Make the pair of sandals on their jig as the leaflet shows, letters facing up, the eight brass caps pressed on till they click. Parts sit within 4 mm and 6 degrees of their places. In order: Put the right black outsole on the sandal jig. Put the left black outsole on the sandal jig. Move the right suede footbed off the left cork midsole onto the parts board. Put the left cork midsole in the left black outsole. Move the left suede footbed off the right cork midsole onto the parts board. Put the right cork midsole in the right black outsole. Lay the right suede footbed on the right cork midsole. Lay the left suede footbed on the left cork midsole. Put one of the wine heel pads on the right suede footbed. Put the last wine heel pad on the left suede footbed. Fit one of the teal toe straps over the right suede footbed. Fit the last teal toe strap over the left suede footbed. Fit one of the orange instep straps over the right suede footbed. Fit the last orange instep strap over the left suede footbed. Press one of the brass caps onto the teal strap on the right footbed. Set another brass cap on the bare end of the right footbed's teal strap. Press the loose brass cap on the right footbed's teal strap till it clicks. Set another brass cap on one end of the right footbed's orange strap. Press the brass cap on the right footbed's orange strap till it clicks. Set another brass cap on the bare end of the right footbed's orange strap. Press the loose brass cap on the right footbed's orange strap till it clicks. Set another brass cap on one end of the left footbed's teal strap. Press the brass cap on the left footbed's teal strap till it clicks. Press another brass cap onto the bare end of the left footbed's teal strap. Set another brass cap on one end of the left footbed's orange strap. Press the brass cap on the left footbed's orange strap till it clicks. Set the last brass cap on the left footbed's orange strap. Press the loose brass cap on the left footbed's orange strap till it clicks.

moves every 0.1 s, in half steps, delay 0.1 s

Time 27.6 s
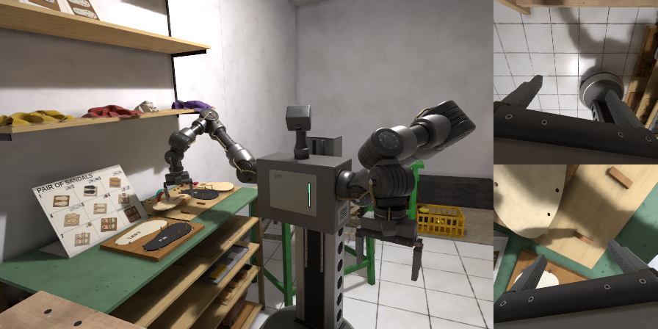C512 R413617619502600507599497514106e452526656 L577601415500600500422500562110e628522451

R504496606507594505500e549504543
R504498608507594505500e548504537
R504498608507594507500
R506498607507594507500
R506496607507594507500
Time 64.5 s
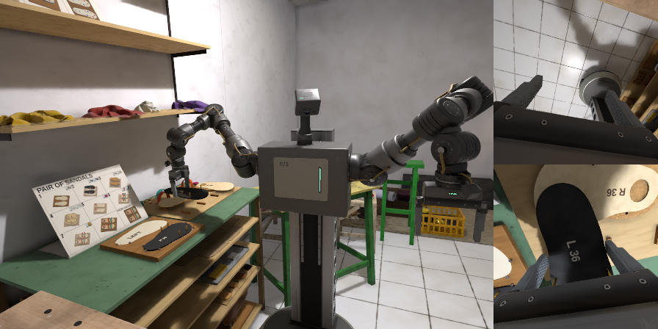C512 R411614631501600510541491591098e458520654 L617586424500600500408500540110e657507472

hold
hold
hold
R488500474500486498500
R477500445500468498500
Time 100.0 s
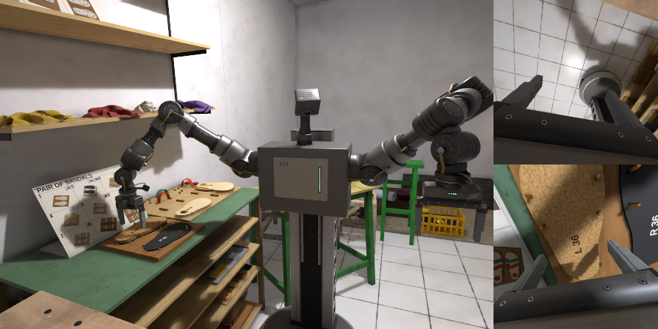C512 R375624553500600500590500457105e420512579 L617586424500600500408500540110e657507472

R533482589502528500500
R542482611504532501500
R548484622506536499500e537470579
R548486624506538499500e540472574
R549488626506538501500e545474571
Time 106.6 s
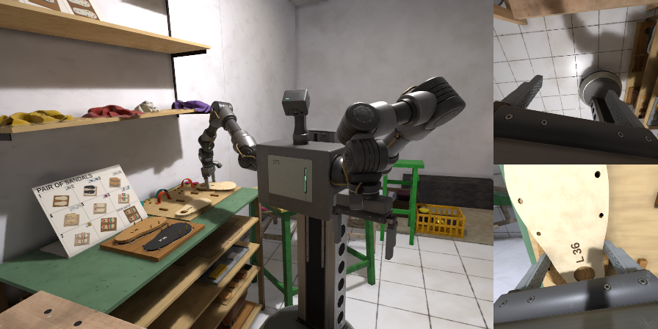C512 R439632714506599512474513404094e466515673 L562586414500600500428500569110e616507446

R506498499502500500490
R515496496502500500490
R526494492e507486493
R535494488
R541496485
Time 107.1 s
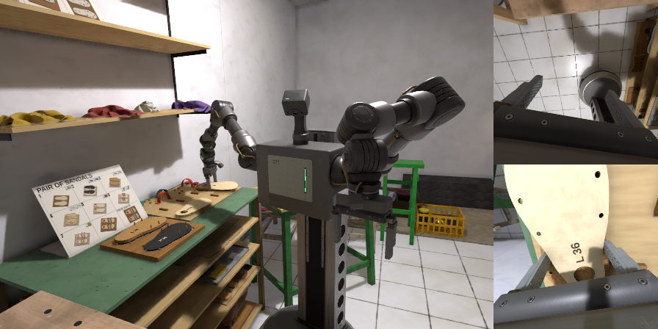C512 R443631713506599513474514404094e468512672 L562586414500600500428500569110e616507446

R547498484
R549498484
R545498485
R535502488
R524506492500500500516
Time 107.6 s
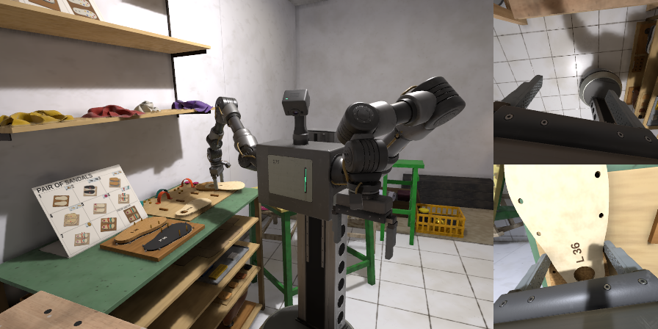C512 R455631709506599513474514405094e474509672 L562586414500600500428500569110e616507446

R513506496
hold
hold
hold
hold
R507502497498492498500
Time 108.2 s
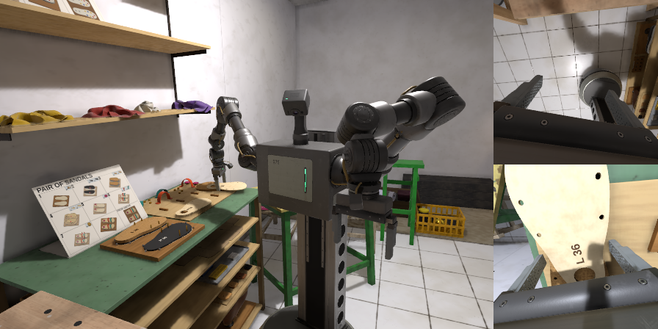C512 R456632709506599513474514404110e475509672 L562586414500600500428500569110e616507446

R511502494498488498460
R511502494498490498460
R505500497500496500460
R502500500500498500460
R500500500500500500490
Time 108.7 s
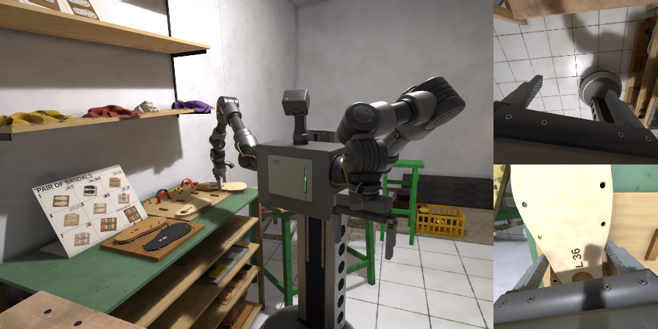C512 R458632708506599513480514403099e475509672 L562586414500600500428500569110e616507446

R500500500500500500490
R500500500500500500490
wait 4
R500492500
R500484500
R500470500
R500462500
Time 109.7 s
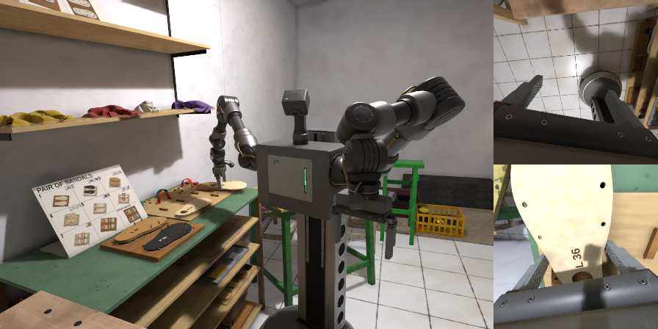C512 R457629708506599513480514403099e476507671 L562586414500600500428500569110e616507446

R500470500
hold
hold
hold
hold
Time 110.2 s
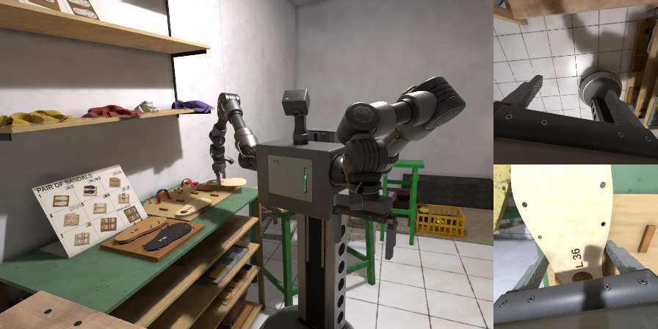C512 R457626708506599513480514403099e477504669 L562586414500600500428500569110e616507446

R495472493
R487448483500498500500
R462444461498482500500
R438460437496464497500e468470448
R419480419497452495500e450478447
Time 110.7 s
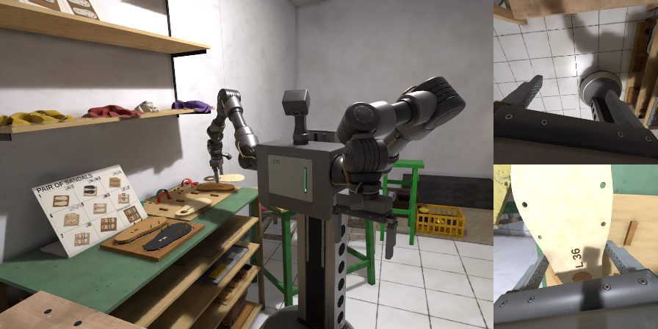C512 R449616699505599513496513401099e476498661 L563586414500600500428500569110e616507446

R410494409497448495500e444488450
R408502409494446497500e447496456
R408502407492446497500
R408500407492446499500
R407500405494446499500
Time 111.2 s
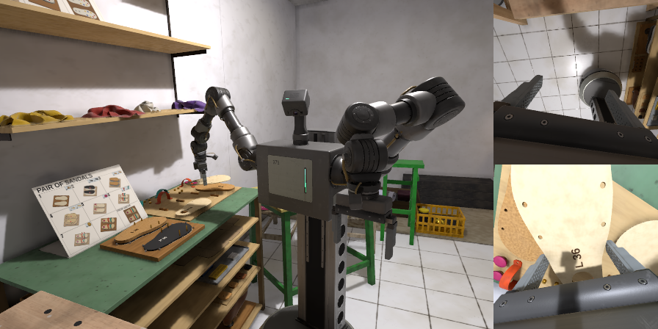C512 R429616678503599510537508407099e462496650 L562586414500600500428500569110e616507446

R408500407494446499500
R408500407492446499500
R408500407492446499500e465522500
R408502407492446499500e472534524
R410502407492446501500e461536512
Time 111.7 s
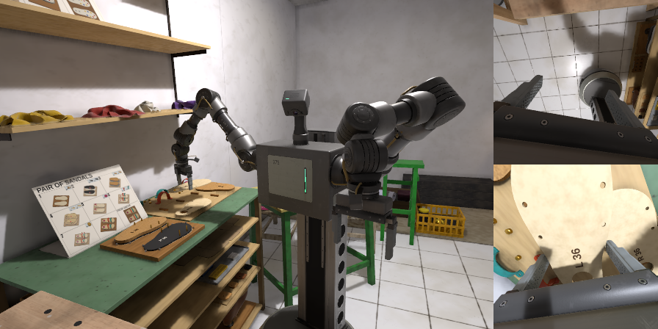C512 R406616655501600506575503434099e452501646 L562586414500600500428500569110e616507446

R414510412492450501500e447534481
R429538427494460501500e437540475
R452566449494474499500e438552485
R476576474496488501500
R491566494
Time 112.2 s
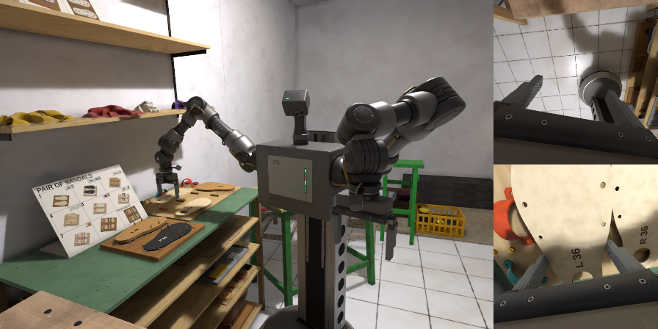C512 R390629639500600500591500459099e438512643 L562586414500600500428500569110e616507446

R500546502500500502500
R502526500
R500514498
R502510498
hold
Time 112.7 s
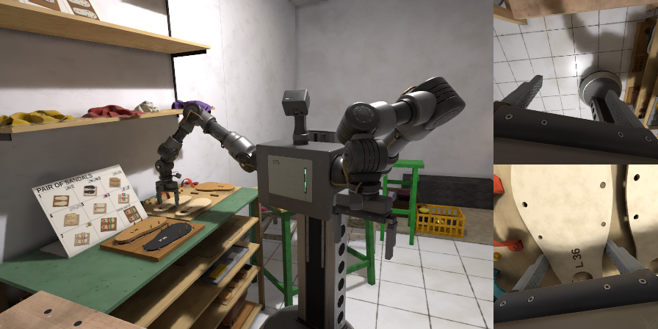C512 R391634639500600500591500459099e435517644 L562586414500600500428500569110e616507446

R502502502
hold
R500500500
hold
R500500500500500500511
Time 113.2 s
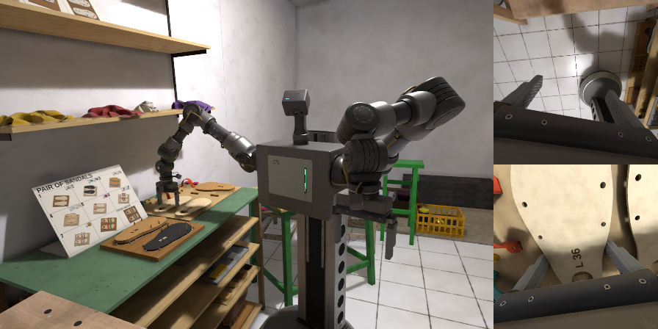C512 R391635639500600500591500459099e435517644 L562586414500600500428500569110e616507446

hold
hold
hold
R500492500
R500480500
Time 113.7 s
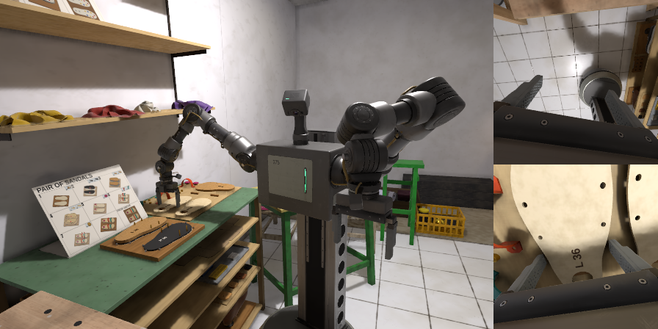C512 R391634639500600500591500459110e435517644 L562586414500600500428500569110e616507446

R500462500
R502446500
R500450500
R502470500
R500492500
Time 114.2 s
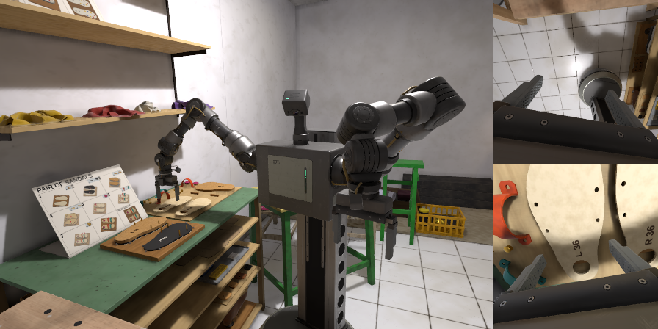C512 R391624639500600500591500459110e439511643 L562586414500600500428500569110e616507446

hold
hold
R510478510500496500500e514480492
R524456524502488500496e531464495
R550454551502470498500e548456504
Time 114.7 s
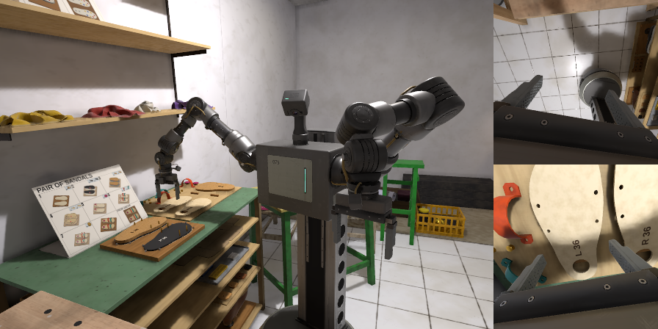C512 R392621641500600501592500462110e442507643 L562586414500600500428500569110e616507446

R573474573503450496500
R586490590505438495500
R589496597505432495500
R592496599505430495500
R593496597503432494500e542480515
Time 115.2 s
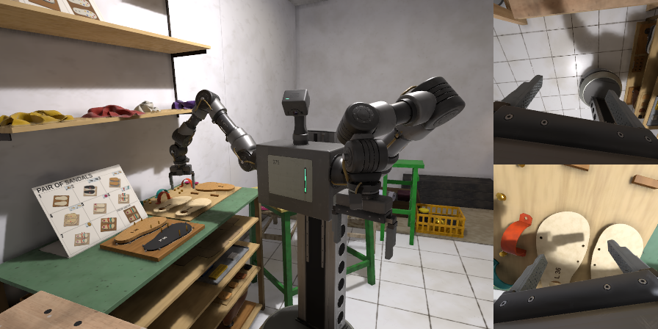C512 R412617663502600504599498511106e455500647 L562586414500600500428500569110e616507446

R593494597503430492500
R591496597503432492500
R593496597503430492500
R593498597503432492500
R591496597504432490500
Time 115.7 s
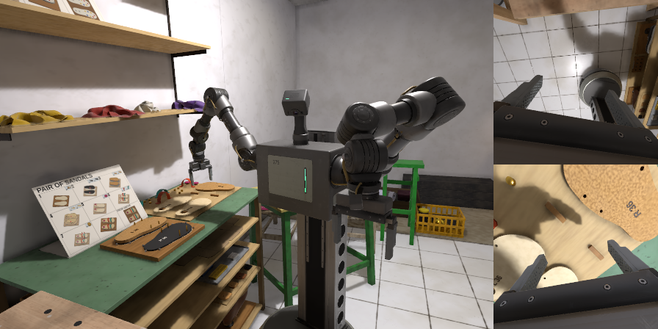C512 R437616689504600509573491568106e464497652 L562586414500600500428500569110e616507446

R589498597504432490500e519504521
R584504590502434490500
R576516578502442490500
R550536553501464492500
R526548527
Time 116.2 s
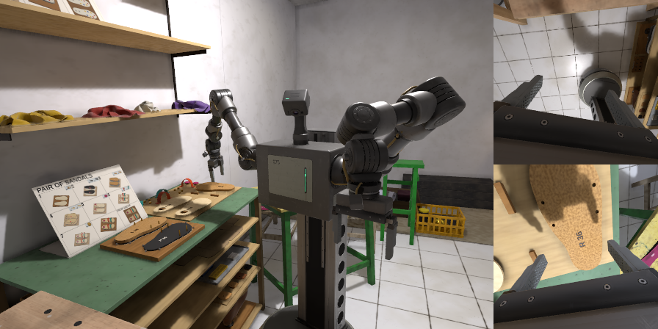C512 R454619707506599512537487592106e468500660 L562586414500600500428500569110e616507446

R507536509
R502514502502500500500
hold
hold
hold
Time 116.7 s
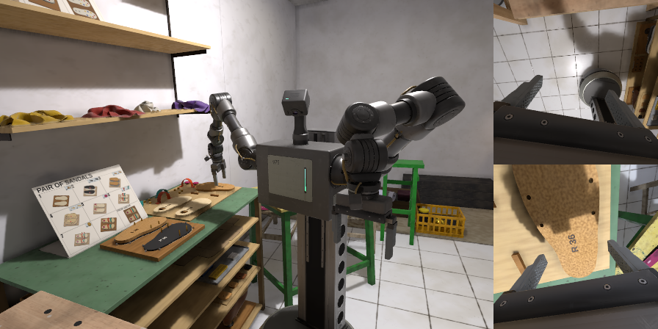C512 R455624708506599513535486592106e467503663 L562586414500600500428500569110e616507446

R500514500
R500528502
R502538502
R501538504500500502500
R502534502
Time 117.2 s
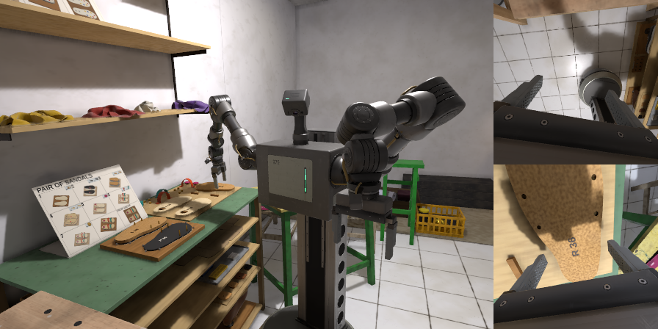C512 R455631709506599513536486592106e465507666 L562586414500600500428500569110e616507446

R502528502
R502516502
hold
R500500500
R500500498500500500460
R500500498500500500460
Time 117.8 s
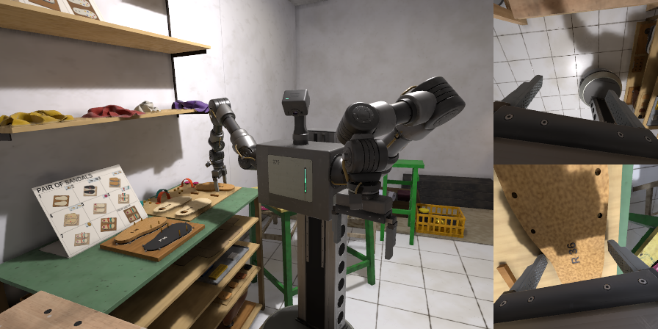C512 R455634709506599513536486592106e464510668 L562586414500600500428500569110e616507446

R500500500500500500460
R500500500500500500460
R500500500500500500490
R500500500500500500490
R500500500500500500490
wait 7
R500492500
R502482500
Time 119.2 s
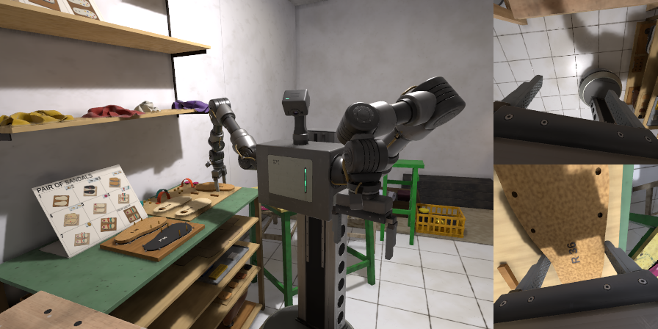C512 R455634709506599513536486592093e464510668 L562586414500600500428500569110e616507446

R502468500
R500462500
R500472500
R500488500
hold
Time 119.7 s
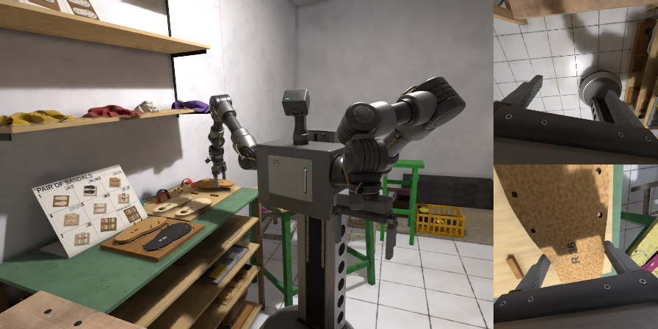C512 R456627709506599513536486592093e466506665 L562586414500600500428500569110e616507446

hold
R498470500
R495442493
R476426472502508500500
R455434445500516500500
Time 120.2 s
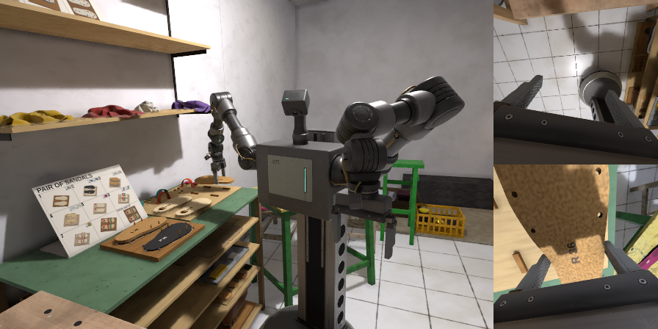C512 R454619707506599513537486592093e468500659 L562586414500600500428500569110e616507446

R430458425500524502500
R416484410500530502500
R409500403501532504500
R411504402501532504500
R414502400499532504500e457500456
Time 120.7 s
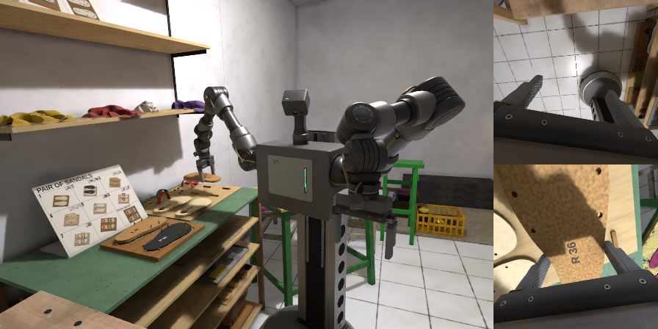C512 R434614686507599513558486580093e461495647 L562586414500600500428500569110e616507446

R414502400499532504500
R414502398499532504500
R416504398499532504500e473512489
R421502395499532504500e484522520
R428502390499532504500e487532540
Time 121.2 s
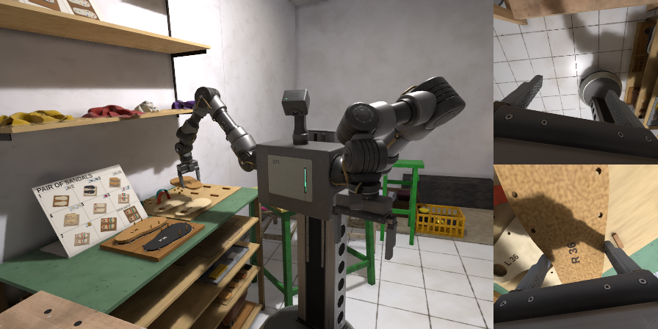C512 R414614660508599511578487561093e453497641 L562586414500600500428500569110e616507446

R435500383499532504500e478544545
R442500380499532504500e465550537
R448500375499532504500e455542504
R456502377499532504500e451526469
R470502371497532504500e454514449
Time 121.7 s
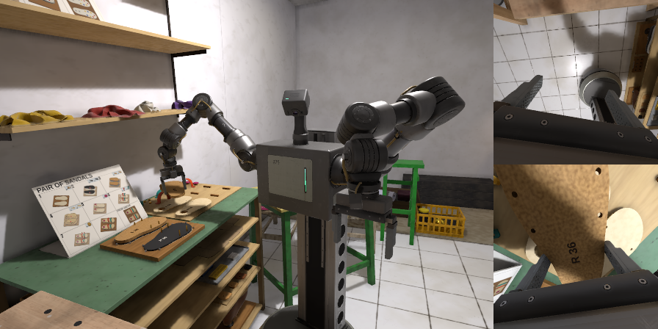C512 R400615631507599509592490537093e444507644 L562586414500600500428500569110e616507446

R480500369497532504500
R489500366497532506500
R495502367499532506500e458520450
R503502367497532504500e460520448
R509502366497532504500e465516441
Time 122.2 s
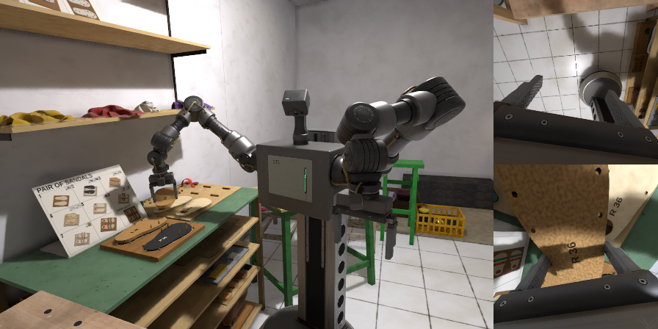C512 R398615595506600506600494508093e433510631 L562586414500600500428500569110e616507446

R517500367497532504500e468518440
R525500366497532504500e466524439
R527500369497532504500e466528439
R527502369497532506500e465532431
R528504371497532506500e468534426
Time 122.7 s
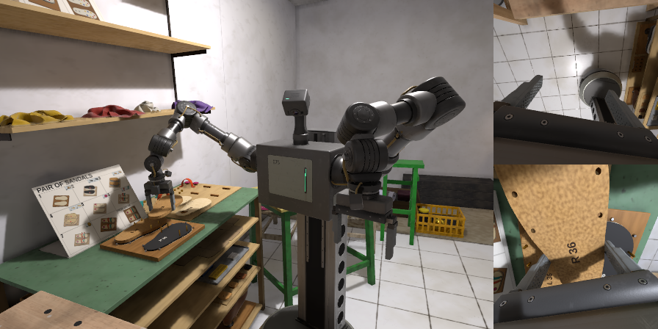C512 R403616566503600503598497483093e425516614 L562586414500600500428500569110e616507446

R528506373495530503500e480524413
R527512379495530503500e485524410
R525520391497526504500e486530414
R520532418497520504500
R513538447498512502500
